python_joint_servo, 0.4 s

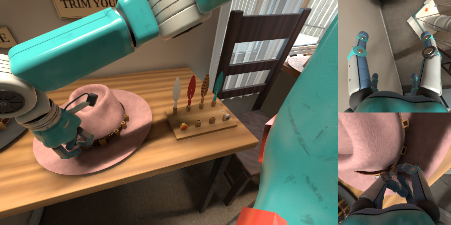R joints 62 19 -81 78 52 -84 -55, 465 -97 41, 18 -22 -96, -61 74 -28, 0, tips 0 23 85, 17 0 124, 0 18 123, -19 0 124. L joints 62 93 -36 113 -72 106 -50, 362 415 415, 0 0 -100, 0 -100 0, 126, tips 0 73 123, 73 0 123, 0 -73 123, -73 0 123. Torso joints 527. Base. Head -50 40. Camera 131 -64 351, 49 -58 -65, -76 -65 0
right.servo_j([1.087, 0.334, -1.409, 1.354, 0.909, -1.470, -0.957])
right.gripper.move(0.000)
right.move_thumb(0.000, 0.023, 0.085)
right.move_index(0.017, 0.000, 0.124)
right.move_middle(0.000, 0.018, 0.123)
right.move_ring(-0.019, 0.000, 0.124)
left.servo_j([1.079, 1.616, -0.628, 1.965, -1.250, 1.856, -0.867])
left.gripper.move(0.126)
left.move_thumb(0.000, 0.073, 0.123)
left.move_index(0.073, 0.000, 0.123)
left.move_middle(0.000, -0.073, 0.123)
left.move_ring(-0.073, 0.000, 0.123)
torso.move(0.527)
base.move(0.000, 0.000, 0.000)
head.move(-0.864, 0.703)

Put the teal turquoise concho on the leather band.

right.servo_j([1.068, 0.317, -1.422, 1.314, 0.892, -1.439, -0.967])
right.move_thumb(0.000, 0.023, 0.084)
right.move_index(0.010, 0.000, 0.121)
right.move_middle(0.000, 0.017, 0.123)
right.move_ring(-0.011, 0.000, 0.120)
head.move(-0.863, 0.703)
